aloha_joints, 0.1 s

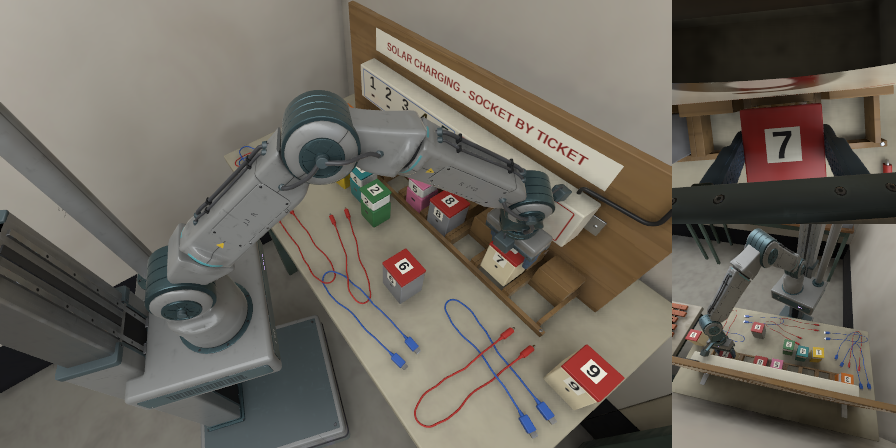R joints 0 45 -13 80 22 45 -40, 715 -61 113, 25 8 -97, 31 -95 0, 71. Torso joints 494. Base. Camera 314 -368 784, 7 60 -80, 96 -25 -10
[-0.005, 0.780, -0.221, 1.388, 0.389, 0.782, -0.696, 0.64, 0.494, 0.000, 0.000, 0.000]

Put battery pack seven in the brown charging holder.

[0.002, 0.799, -0.209, 1.405, 0.396, 0.745, -0.708, 0.54, 0.495, 0.000, 0.000, 0.000]
